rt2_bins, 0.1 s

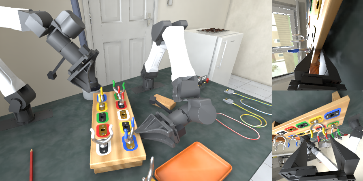R 202 -53 923, 31 58 -75, -88 48 1, 75. L 407 35 818, -4 -94 -34, 9 33 -94, 23. Camera 743 -172 1191, -76 44 -48, 50 87 1

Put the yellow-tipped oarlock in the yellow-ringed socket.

0 128 128 127 127 128 128 0 128 128 128 128 128 128 209
